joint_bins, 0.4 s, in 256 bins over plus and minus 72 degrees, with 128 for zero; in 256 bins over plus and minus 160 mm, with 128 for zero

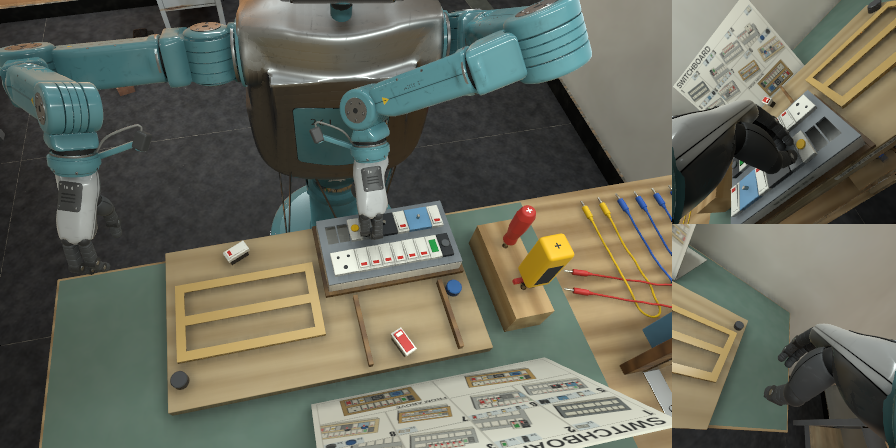R joints 124 86 -83 124 78 -89 51, 455 -399 193, 0 0 -100, 97 -26 0, 44, tips 15 17 124, 21 76 126, 5 76 125. L joints 142 7 -113 133 78 -75 133, 387 20 88, 1 -1 -100, -99 -11 -1, 8, tips 15 -37 123, 21 -59 124, 4 -61 124. Torso joints 209. Camera 842 -78 854, -51 5 -86, 9 100 0

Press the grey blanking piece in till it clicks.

128 128 128 128 128 128 128 117 128 128 128 128 128 128 128 128 128 131 128 137 120 134 131 108 137 128 136 127 128 119 127 128 120 128 128
